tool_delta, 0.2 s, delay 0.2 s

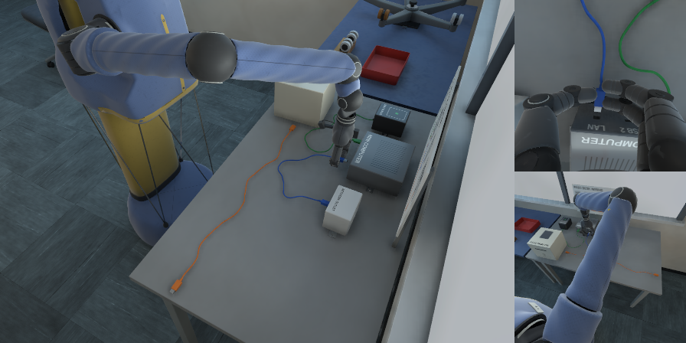R 276 936 922, 0 100 1, 40 -1 91, 7, tips 0 -16 158, 15 11 160, -15 14 160. Base. Camera 976, -1 73 68, 100 1 0

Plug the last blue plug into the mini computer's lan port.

R492500500499502499493t500512494i500491496m500489495 B500500500
